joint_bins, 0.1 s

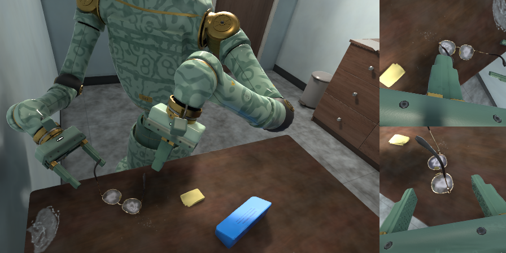R joints 46 3 -28 81 -137 86 -81, 559 65 821, 8 87 -48, 100 -9 1, 76. L joints 64 49 -35 114 109 -122 -90, 542 253 930, 33 -20 -92, -1 -98 20, 0. Torso joints 227. Camera 866 406 1315, -76 -23 -61, -37 92 12

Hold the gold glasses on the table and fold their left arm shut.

128 128 128 128 128 128 128 176 128 128 128 128 128 128 128 0 128
